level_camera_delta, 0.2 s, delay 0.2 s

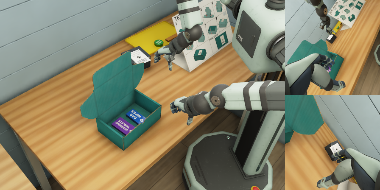R 96 866 1084, 0 100 0, -73 0 68, 74, tips 13 -4 105, 18 83 106, 3 82 105, -11 83 102. L 149 812 716, -2 100 4, 46 4 -89, 55, tips 12 -6 104, 18 -73 105, 3 -73 105, -10 -73 102. Base. Camera 1010, 0 70 71, 100 0 0

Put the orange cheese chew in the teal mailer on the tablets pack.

R496508609501586500501t500500500i500500500m500500500r500500500 L500500500500500500501t500500500i500500500m500500500r500500500 B500500500
